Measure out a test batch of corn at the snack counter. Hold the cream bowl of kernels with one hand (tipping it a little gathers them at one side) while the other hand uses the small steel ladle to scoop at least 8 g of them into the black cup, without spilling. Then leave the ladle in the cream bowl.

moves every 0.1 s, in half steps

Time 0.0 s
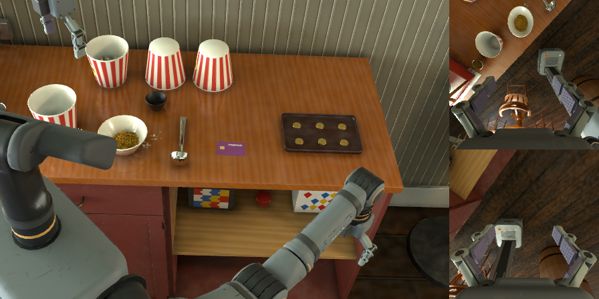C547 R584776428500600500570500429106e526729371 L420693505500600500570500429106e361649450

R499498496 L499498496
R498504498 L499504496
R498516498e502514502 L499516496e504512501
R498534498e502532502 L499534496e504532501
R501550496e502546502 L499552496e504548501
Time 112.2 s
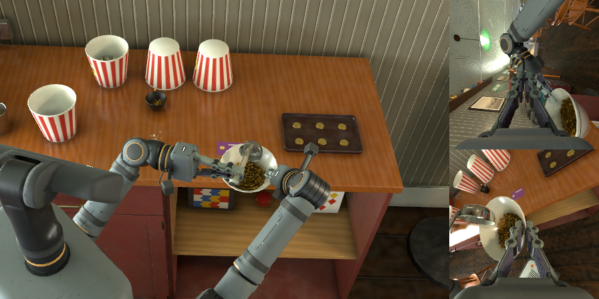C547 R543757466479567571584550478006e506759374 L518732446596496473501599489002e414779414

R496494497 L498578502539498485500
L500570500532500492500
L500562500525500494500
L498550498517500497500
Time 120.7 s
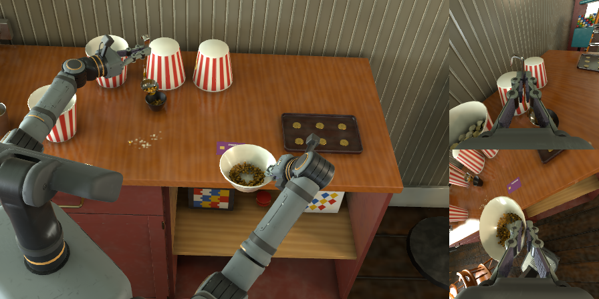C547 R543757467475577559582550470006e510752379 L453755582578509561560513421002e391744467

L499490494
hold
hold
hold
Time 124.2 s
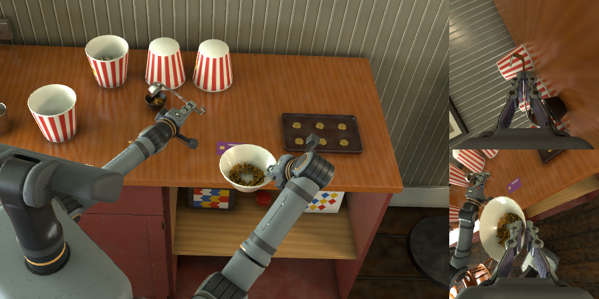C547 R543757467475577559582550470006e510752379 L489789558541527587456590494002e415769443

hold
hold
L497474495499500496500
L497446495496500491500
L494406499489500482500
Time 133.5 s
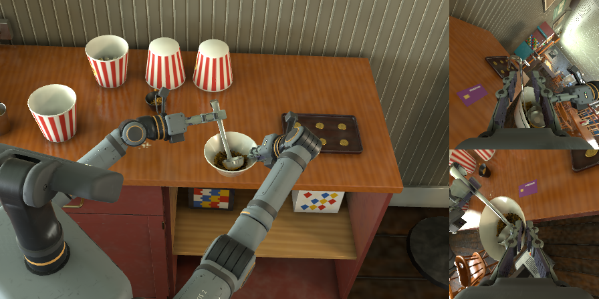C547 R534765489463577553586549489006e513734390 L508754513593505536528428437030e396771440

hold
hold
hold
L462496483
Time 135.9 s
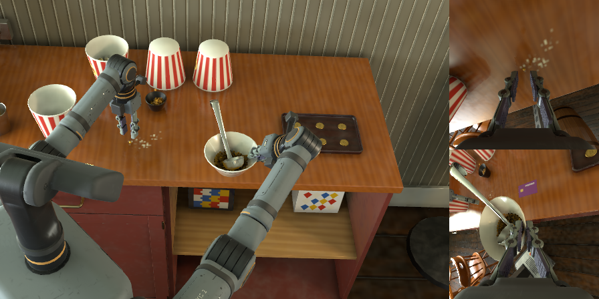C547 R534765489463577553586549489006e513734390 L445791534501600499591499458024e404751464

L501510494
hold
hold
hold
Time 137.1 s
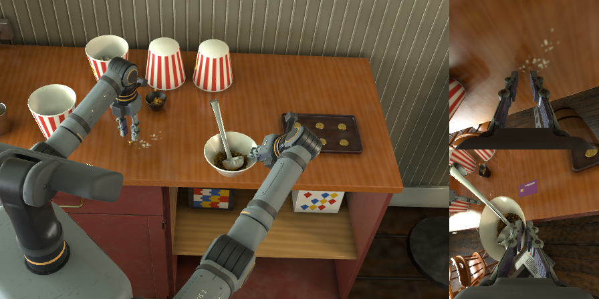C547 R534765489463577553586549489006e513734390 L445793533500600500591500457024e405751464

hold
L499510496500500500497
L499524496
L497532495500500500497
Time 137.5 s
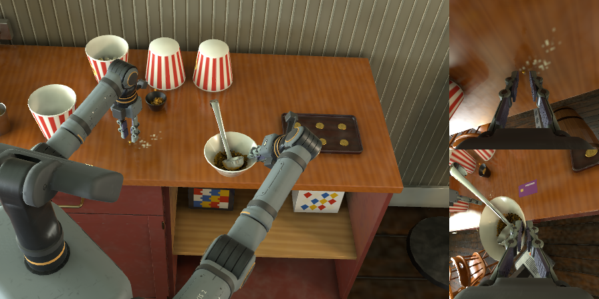C547 R534765489463577553586549489006e513734390 L445795533500600499590500457021e405752463

L497530495
L499520496
L499514496
hold
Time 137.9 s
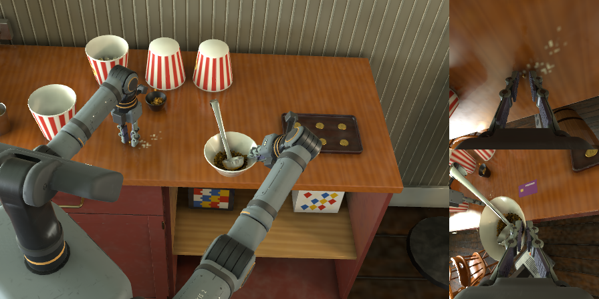C547 R534765489463577553586549489006e513734390 L444800533500600499591500457021e405753462

hold
hold
L501496496502500500486
hold
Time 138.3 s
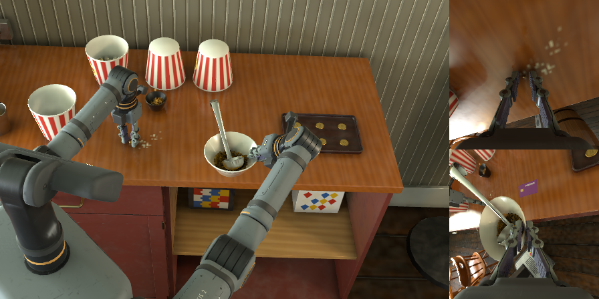C547 R534765489463577553586549489006e513734390 L445800533500600500590500457021e405753462

hold
hold
hold
hold
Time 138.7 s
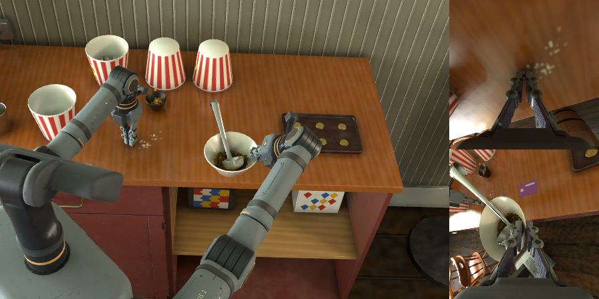C547 R534765489463577553586549489006e513734390 L445800533500600500590500457004e405753462

L499496496
L499488496
L499478496
L499460496
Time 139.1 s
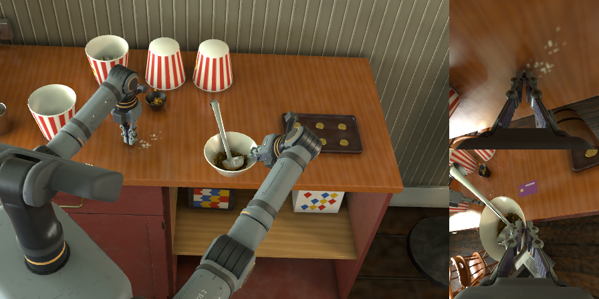C547 R534765489463577553586549489006e513734390 L445798533500600500591500457004e405753462

L499452496
L499460496
hold
hold
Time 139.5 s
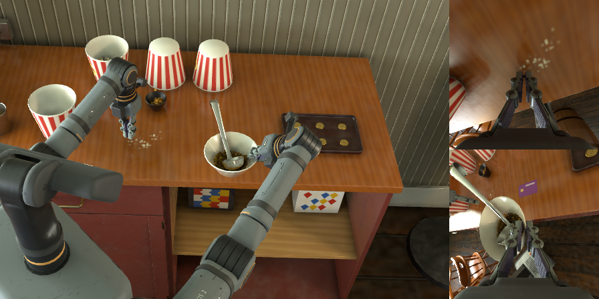C547 R534765489463577553586549489006e513734390 L445792533500600500591500457004e404751463

hold
hold
hold
hold
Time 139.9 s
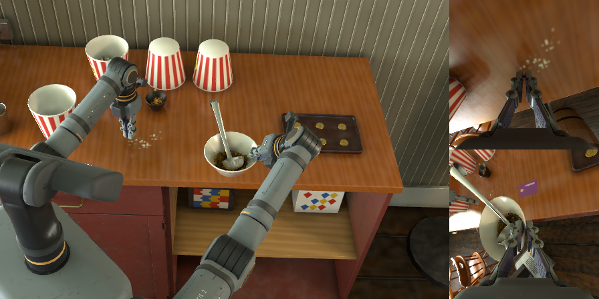C547 R534765489463577553586549489006e513734390 L445793533500600500591500457004e404751463

hold
hold
hold
hold
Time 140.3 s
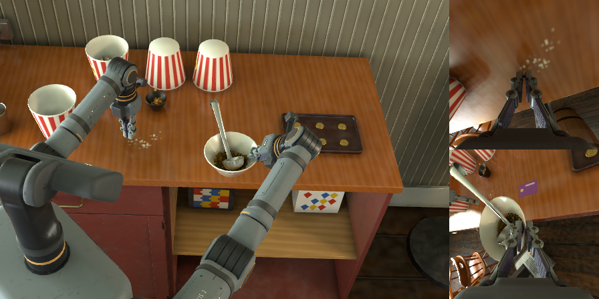C547 R534765489463577553586549489006e513734390 L445793533500600500591500457004e404751463

L526478478504500491500
L554460461506498481500
L577442445509496471500
L582438438510496467500
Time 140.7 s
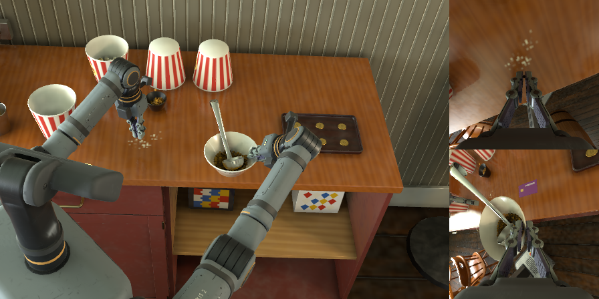C547 R534765489463577552586549489006e513734390 L454786527511599505591492459004e402753462

L585434436513496464500
L583434436511496463500
L580434437511494463500
L578434439508496465500
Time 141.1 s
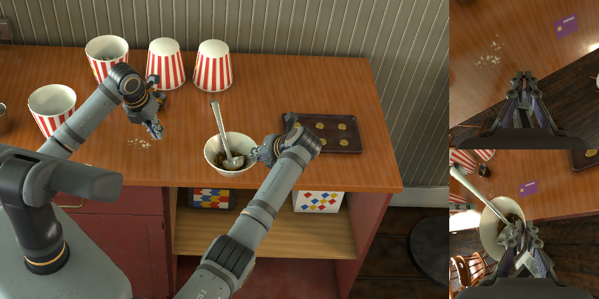C547 R534765489463577552586549489006e513734390 L469775517532594513588476460004e397756459

L578434439508496465500
L580434437508496467500
L582436438510496469500
L584438438509498473500
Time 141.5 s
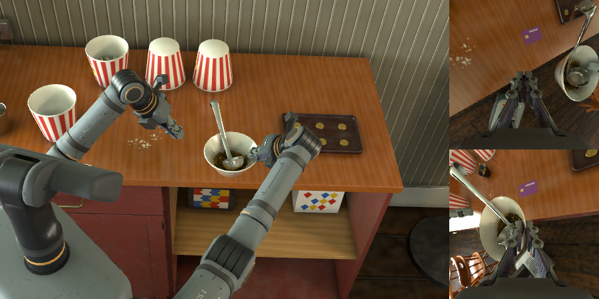C547 R534765489463577552586549489006e513734390 L483763506549585520583462460004e400760455

L586440438509498475500
L589444437506498479500
L586448438505498483500
L581456446504498487500
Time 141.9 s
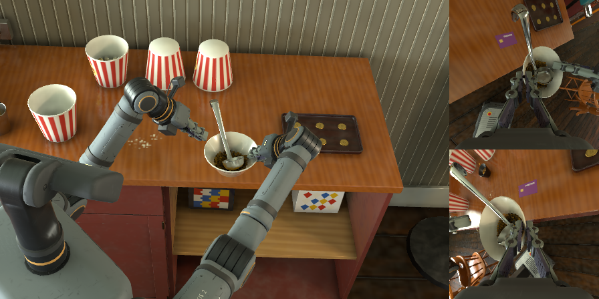C547 R534765489463577552586549489006e513734390 L497755497558578523579454460004e417766447

L553486463
L526518480501500496514
L503528492
hold
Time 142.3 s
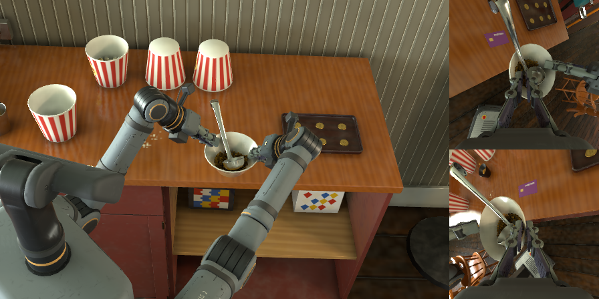C547 R534765489463577553586549489006e513734390 L504756493560576524577451460010e425768440

hold
hold
hold
hold
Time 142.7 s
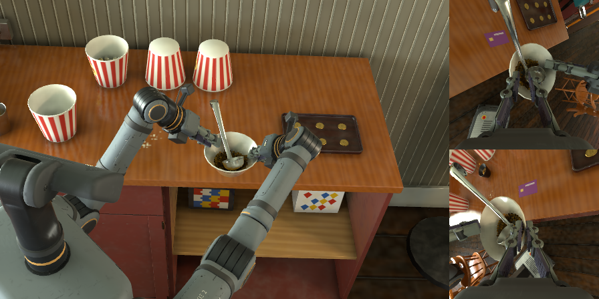C547 R534765489463577553586549489006e513734390 L504756493561576524577451460018e425769440

hold
hold
hold
hold
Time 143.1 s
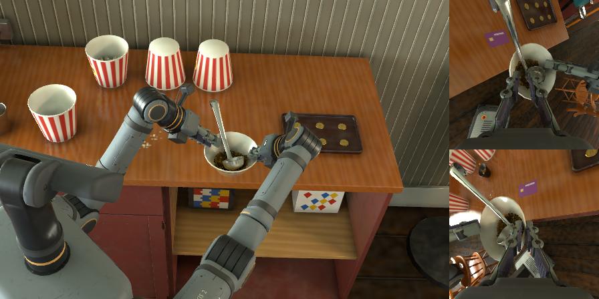C547 R534765489463577553586549489006e513734390 L504756493561576524577451460018e425769440

hold
hold
hold
hold
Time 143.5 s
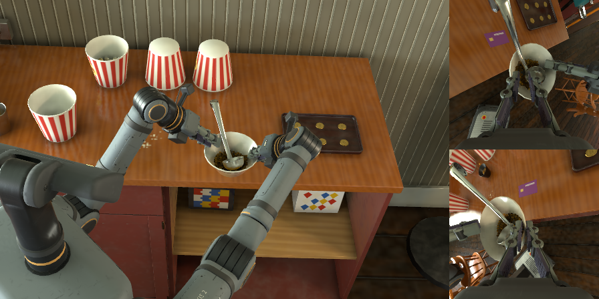C547 R534765489463577553586549489006e513734390 L504756493561576524577451460018e425769440

L482494501500500500517
L464494506
L453498510
L462508509
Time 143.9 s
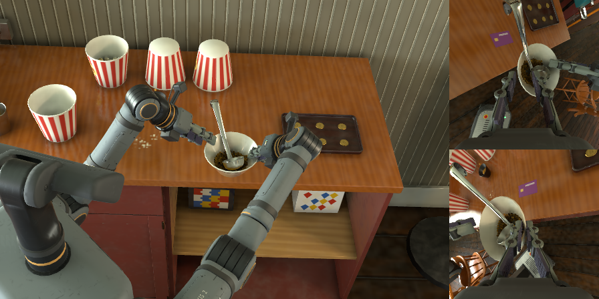C547 R534765489463577553586549489006e513734390 L499756494561576524577451460035e418768444

L486522510
L515534509
L529538507
L531534508502500500500
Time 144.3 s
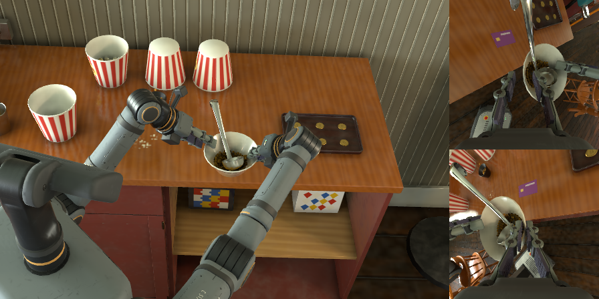C547 R534765489463577553586549489006e513734390 L501762496561576524577451460035e416769443

L521524506
L514516502
hold
hold
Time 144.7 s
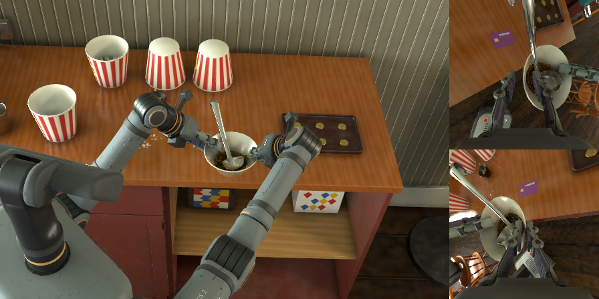C547 R534765489463577553586549489006e513734390 L503765498560576524577451459035e419770440

hold
L501496496500500500465
hold
hold
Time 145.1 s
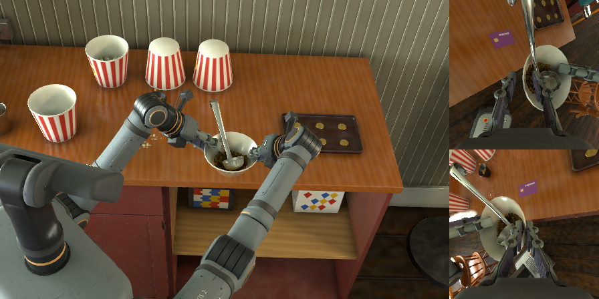C547 R534765489463577553586549489006e513734390 L503765498560576524577451459030e419770440

hold
hold
hold
hold
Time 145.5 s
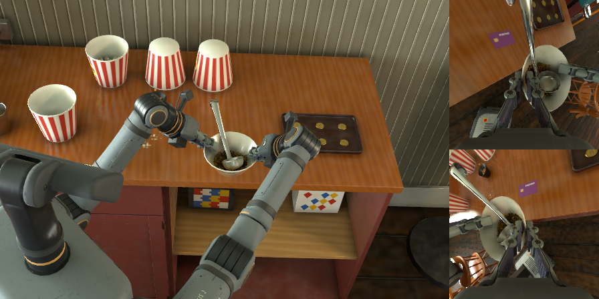C547 R534765489463577553586549489006e513734390 L503765498560576524578451460008e419770440

hold
hold
hold
hold
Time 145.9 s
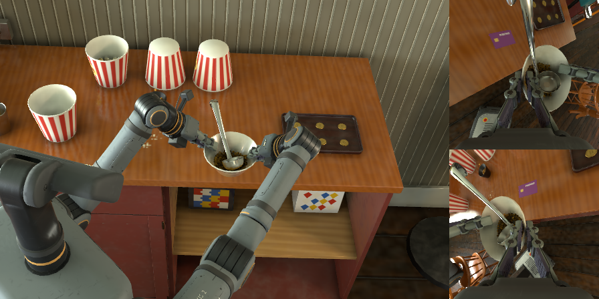C547 R534765489463577553586549489006e513734390 L503765498560576525578452460008e420770440

R499496494500498502515
hold
hold
hold
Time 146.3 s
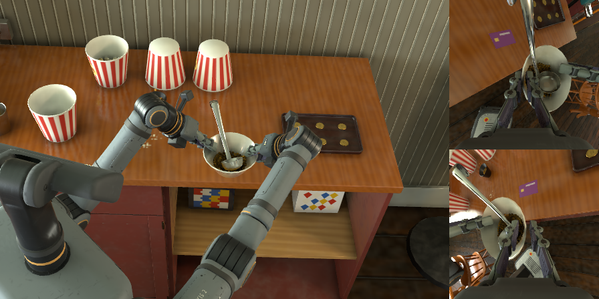C547 R534764489463577552586550489022e513733390 L503766498560576524578452459007e419770440

hold
hold
hold
hold
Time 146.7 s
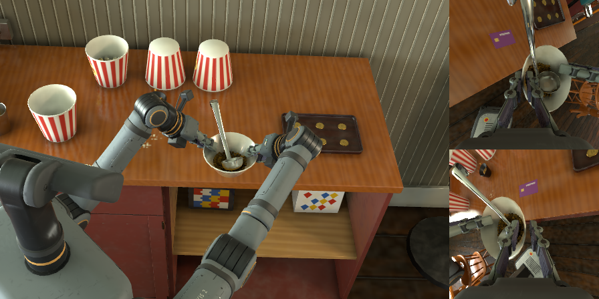C547 R534764489462576552586550489022e513733390 L503766498560576524578452459007e419770440

hold
hold
R499498494
hold
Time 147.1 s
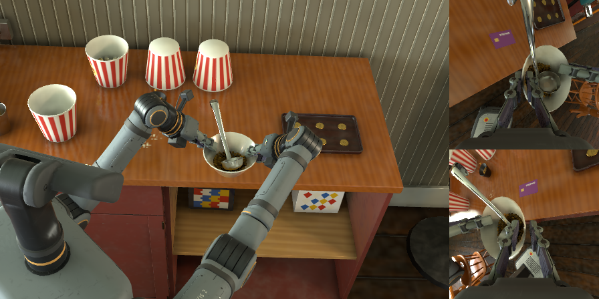C547 R534765489462577552586550489022e513733390 L503766498560576524578452459007e419770440

hold
hold
hold
hold
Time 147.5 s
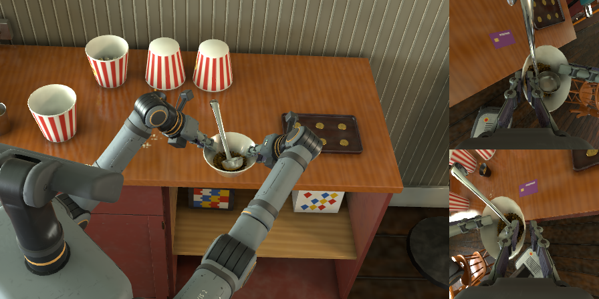C547 R534765489462577552586550489022e513733390 L503766498560576524578452459007e419770440

hold
R504486487
R510474477
R519456465
